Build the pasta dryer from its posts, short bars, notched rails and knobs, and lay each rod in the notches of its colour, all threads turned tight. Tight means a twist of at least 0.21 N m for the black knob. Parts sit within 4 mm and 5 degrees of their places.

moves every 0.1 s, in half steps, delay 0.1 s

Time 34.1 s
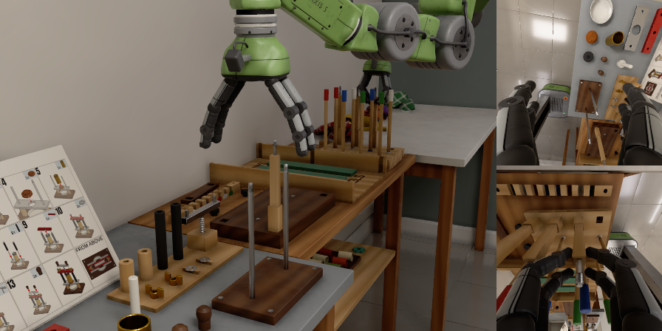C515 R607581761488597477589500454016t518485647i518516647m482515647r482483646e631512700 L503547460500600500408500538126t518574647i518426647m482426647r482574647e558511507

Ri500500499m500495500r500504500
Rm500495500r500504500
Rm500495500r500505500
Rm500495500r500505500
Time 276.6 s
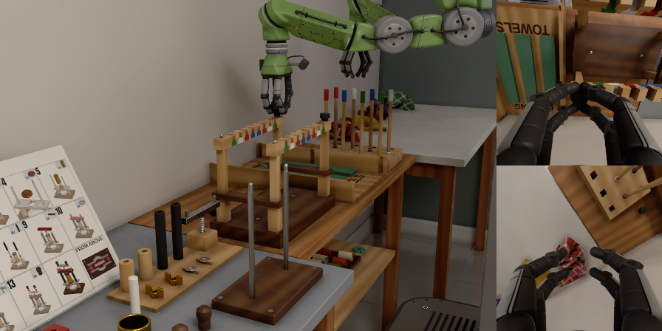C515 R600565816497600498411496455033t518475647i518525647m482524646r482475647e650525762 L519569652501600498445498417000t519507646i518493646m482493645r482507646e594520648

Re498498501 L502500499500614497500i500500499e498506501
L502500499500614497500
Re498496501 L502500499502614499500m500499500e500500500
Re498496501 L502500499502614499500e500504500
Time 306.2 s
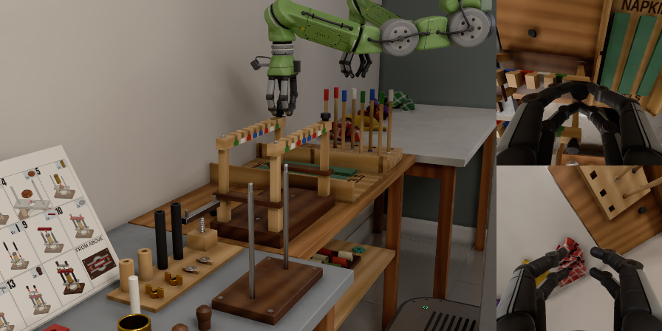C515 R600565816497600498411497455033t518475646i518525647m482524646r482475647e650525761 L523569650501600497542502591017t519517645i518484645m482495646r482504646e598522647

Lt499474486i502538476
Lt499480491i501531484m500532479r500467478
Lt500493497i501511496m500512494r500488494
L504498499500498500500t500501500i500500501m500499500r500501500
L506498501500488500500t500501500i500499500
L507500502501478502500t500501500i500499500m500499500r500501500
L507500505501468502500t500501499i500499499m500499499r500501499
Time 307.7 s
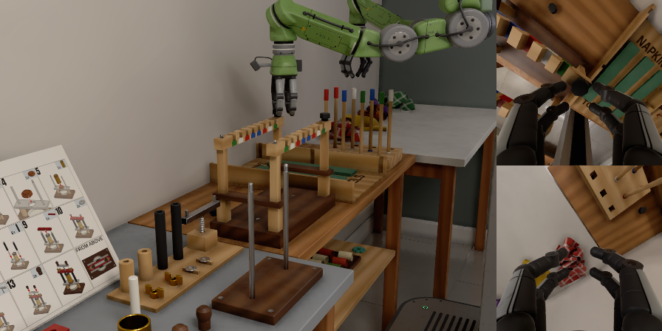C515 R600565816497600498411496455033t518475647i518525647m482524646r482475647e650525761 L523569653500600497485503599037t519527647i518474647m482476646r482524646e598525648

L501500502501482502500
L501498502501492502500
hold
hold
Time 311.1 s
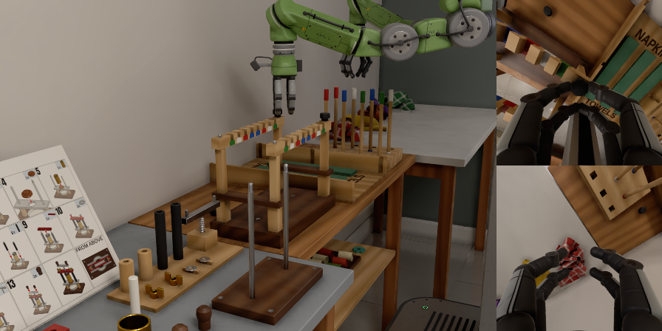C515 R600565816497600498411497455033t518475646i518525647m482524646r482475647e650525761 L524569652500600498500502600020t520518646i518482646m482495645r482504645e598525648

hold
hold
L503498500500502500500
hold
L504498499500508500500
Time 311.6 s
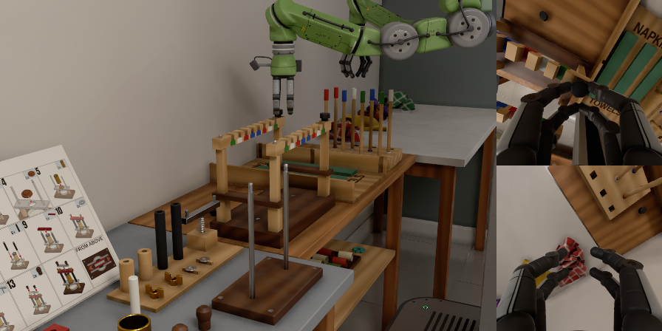C515 R600565816497600498411497455033t518475646i518525647m482524646r482475647e650525761 L523569652500600498508502600020t520518646i518482646m482495645r482504645e598524648

L502498496500522500500
L502498496500530500500i501541475
L502498496500530500500
L503498495500522500500i501541475
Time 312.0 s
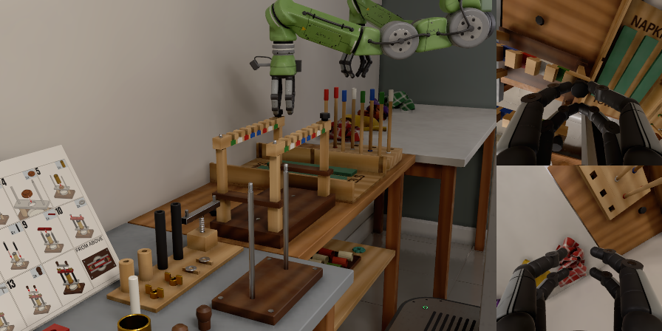C515 R600565816497600498411497455033t518475647i518525647m482524646r482475647e650525761 L523569651500600498520502598019t520518646i518483646m482495645r482504645e598523648

Li501540475
Li502540475
Li502540475
Li502540475
Lt499485493i501522490m500521488r500479488
Lt500499500i500501500m500501500r500499500
Lt500501500i500499500m500499500r500501500
Lt500501500i500499500m500499500r500501500
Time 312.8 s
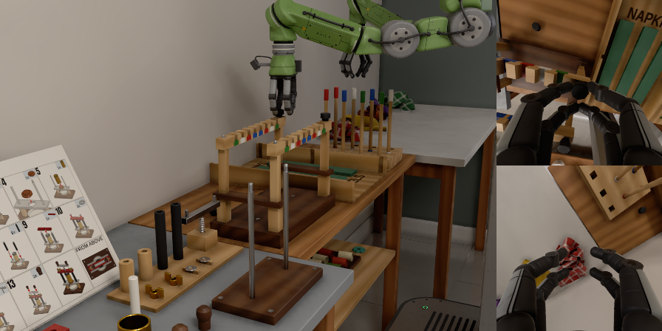C515 R600565816497600498411497455033t518475647i518525647m482524646r482475647e650525761 L523569651500600498529502596020t520518646i518482646m482494645r482506646e599523647

L503500500t500502499i500499499m500499499r500501499
Li500499499m500498499r500502499
Lt499508500i500493500m500488500r500512500
Li500492500m500485501r500516501
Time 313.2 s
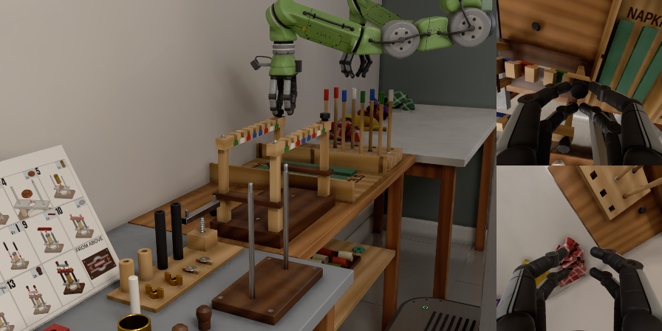C515 R600565816497600498411496455033t518475646i518525647m482524646r482475647e650525761 L523569651500600498530502596025t520521645i518479646m482491645r482508645e599523647

Lt499504501i500494501m500487502
Lt499500501i500499501m500492501r500508501
Lt500498501i500502501
hold
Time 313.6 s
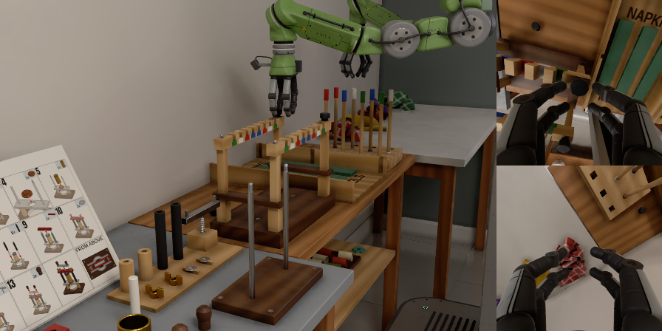C515 R600565816497600498411496455033t518475647i518525647m482524646r482475647e650525761 L523569651500600498530502596037t518526646i518473647m482477646r482523646e599523647

Lt500499500i500502500r500501500
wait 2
L502482499
L503466500
L503466510
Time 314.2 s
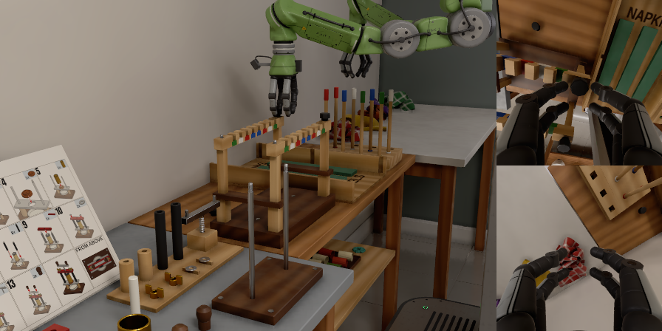C515 R600565816497600498411497455033t518475647i518525647m482524646r482475647e650525761 L523568651500600498530502595033t519525647i518475647m482476646r482524647e599522647

L506478526500498497500
L507484548502498496500
L511488568502498496500t500499500i500502499r500499500
L516494587503496498500i500501500
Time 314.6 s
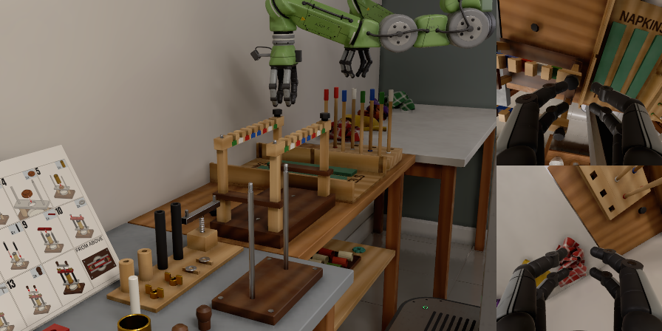C515 R600565816497600498411497455033t518475646i518525647m482524646r482475647e650525761 L524563657501600498529501596033t518525647i518475647m482476646r482524647e598519649

L522504595503494498500
L527520596503494498500
L531534590503496498500i500501500m500501500r500499500
L537550583505496496500i500501500r500500501
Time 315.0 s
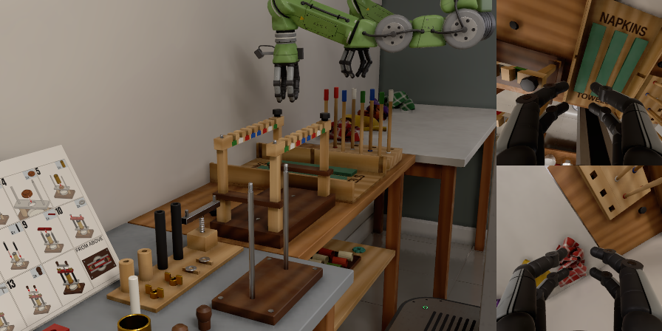C515 R600565816497600498411497455033t518475647i518525647m482524646r482475647e650525761 L528564676503600499525500597032t519524647i518476647m482476646r482523646e598520654

L543558573503496498500i500500499r500501500
L548562567503496498500i500499500
L552562566502496499500i500501500r500498499
L557558565503496500500t500499500i500501500r500499500
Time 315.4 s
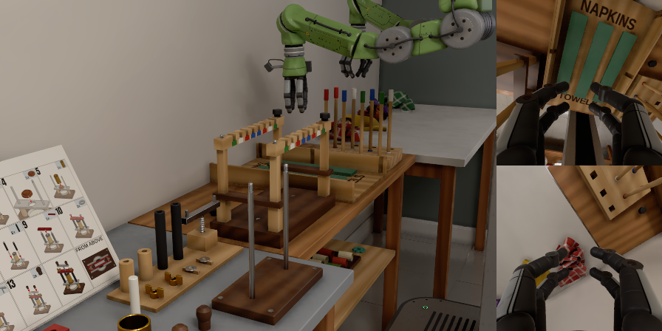C515 R600565816497600498411497455033t518475647i518525647m482524646r482475647e650525761 L536576693506600501523498597031t519524647i518477646m482477646r482524647e601528658

L559554565503496500500i500501500
L562550566
L563546567501498502500
L560540562501498502500m500501500
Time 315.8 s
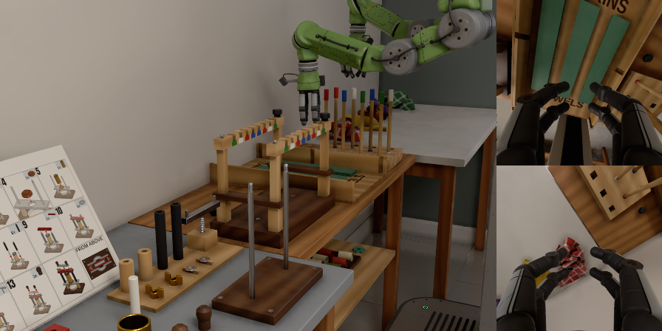C515 R600565816497600498411496455033t518475646i518525647m482524646r482475647e650525761 L549588707506600501520498598030t519523647i518477646m482477646r482523647e607536661

L552534556501498502500
L538526544
L526516530
L514508514500500500500
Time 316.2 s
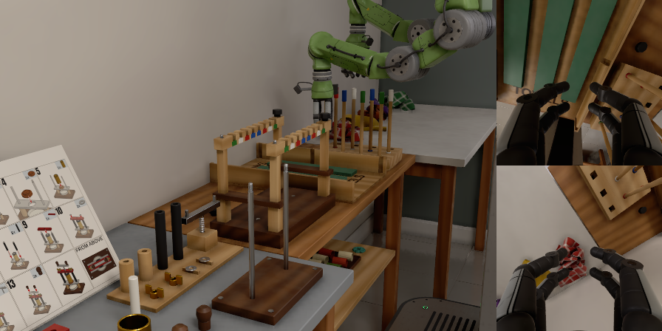C515 R600565816497600498411496455033t518475647i518525647m482524646r482475647e650525761 L559595719504600501519498598030t519523647i518477646m482477646r482523647e610540663

hold
hold
hold
hold
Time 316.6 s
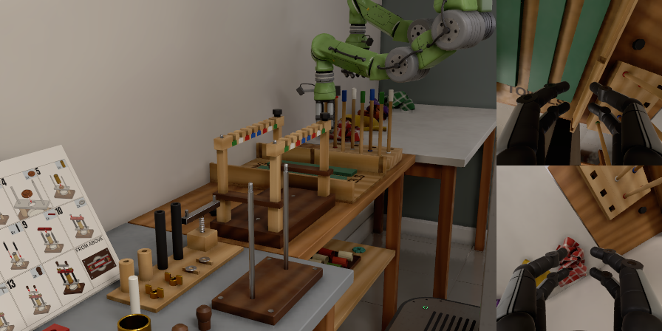C515 R600565816497600498411496455033t518475646i518525647m482524646r482475647e650525761 L561597721504600501519499598030t519523647i518477646m482478646r482523647e610541664

hold
L500500497
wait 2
L500498497
hold
B500501500
B500509499
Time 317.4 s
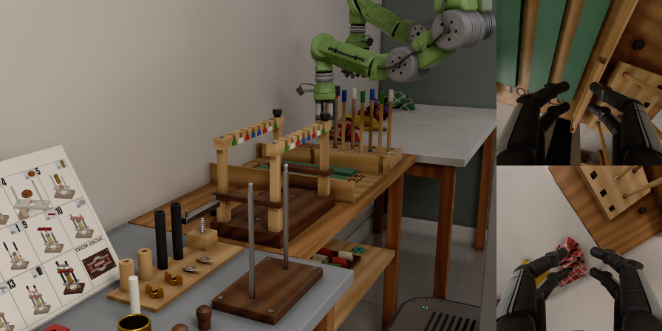C515 R600565816497600498411496455033t518475647i518525647m482524646r482475647e650525761 L561597721504600501519498598030t519523647i518477646m482478646r482523647e610541664

B500522498
B500533497
B500534497
B500523498
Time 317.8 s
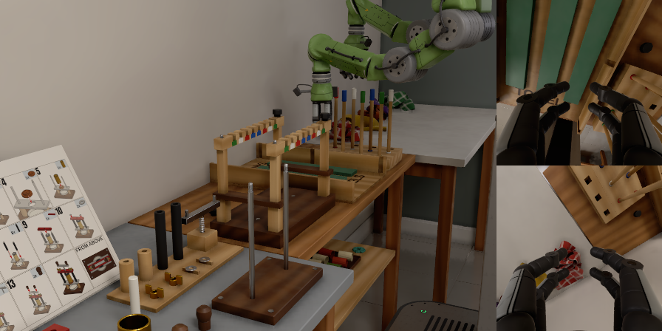C515 R597565809497600497411496455033t518475647i518525647m482524646r482475647e646525755 L557597714504600500519499598030t519523647i518477646m482478646r482523647e606541657

B502509500
B510502500
B521502500
B533505499
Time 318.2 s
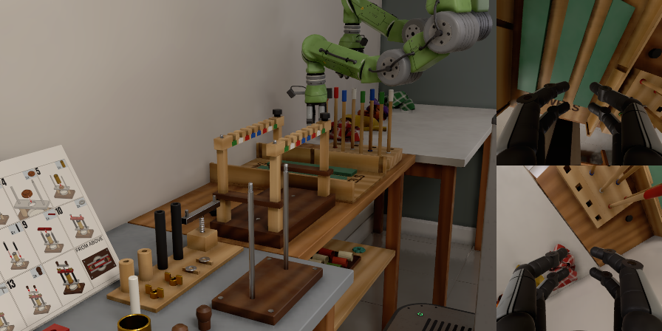C515 R593564804497600498411496455033t518475647i518525647m482524646r482475647e642525750 L553596710504600501520498598030t519523647i518477646m482478646r482523647e602541653

B542507500
B547510501
B548511501
B546510501
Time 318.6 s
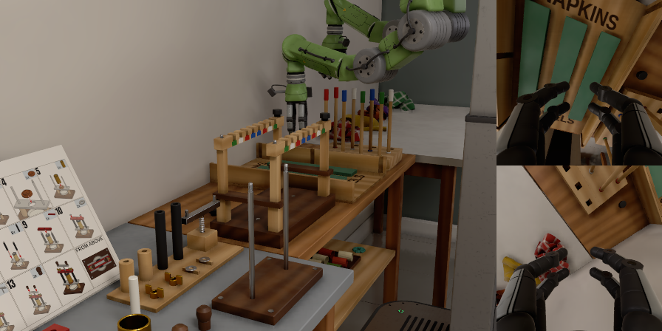C515 R574565811497600498411496455033t518475646i518525647m482524646r482475647e627525755 L535597717504600501520498598030t519523647i518477646m482478646r482523647e586541658

B540508500
B531506500
B520504500
hold
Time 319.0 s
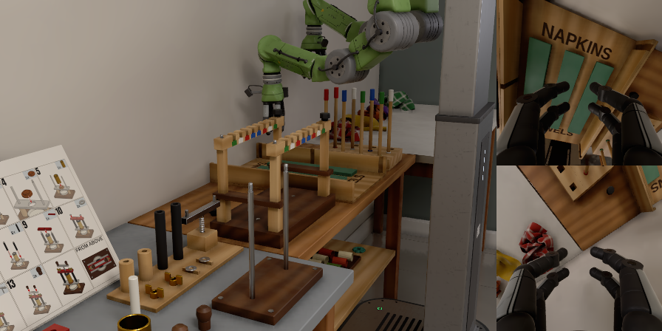C515 R559565816498600498411497455033t518475646i518525647m482524646r482475647e610525760 L519597722505600501519498598030t519523647i518477646m482478646r482523647e570541663

hold
hold
L514500514 B501500500
L521508539
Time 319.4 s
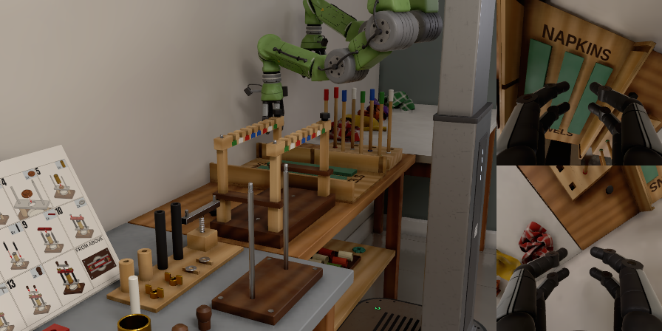C515 R559564816497600498411496455033t518475646i518525647m482524646r482475647e608525761 L520596721504600501519498598030t519523647i518477646m482478646r482523647e568541664

L530514563
L542518576500498500500
L553518583
L561520584503498500500
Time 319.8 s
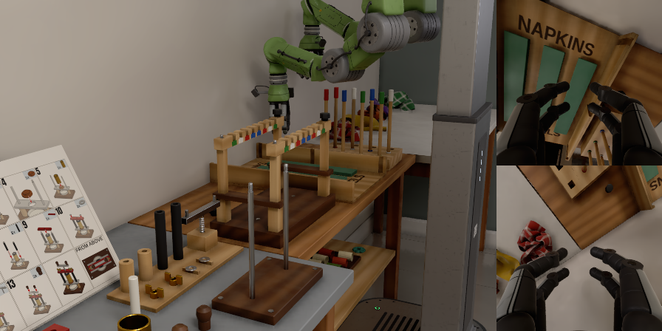C515 R557565817497600498411497455033t518475647i518525647m482524646r482475647e607525762 L526600736504600500519499598030t519523647i518477646m482478646r482523647e567541670

L560526582
L558536579
L551546574
L547554565
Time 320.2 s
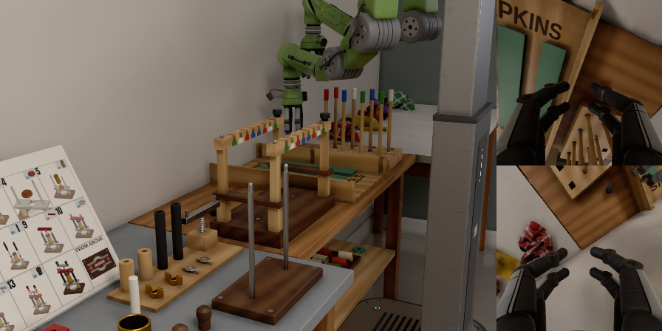C515 R558565816497600498411496455033t518475646i518525647m482524646r482475647e608525761 L539607754504600500518499598030t519523647i518477646m482478646r482523647e567541681

L538548551
L531540536
L518534516
L507530502
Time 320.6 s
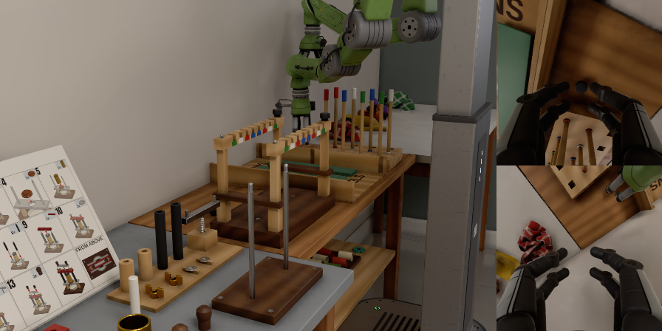C515 R558565817497600498411496455033t518475647i518525647m482524646r482475647e607525761 L546617764504600500518499598030t519523647i518477646m482478646r482523647e568540691

L500518497
L499506498
hold
L500500497
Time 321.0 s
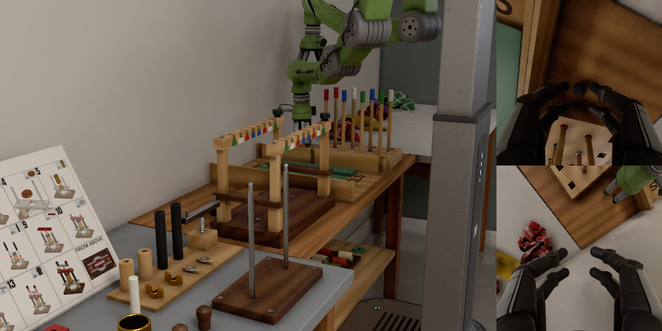C515 R558565817497600498411496455033t518475647i518525647m482524646r482475647e607525761 L546620764504600501518498598030t519523647i518477646m482478646r482523647e568540692

hold
hold
hold
L504510499501504502500t500498500i500502500m500502500r500497500
L507522499501506502500t500494499i500509498m500508498r500491498
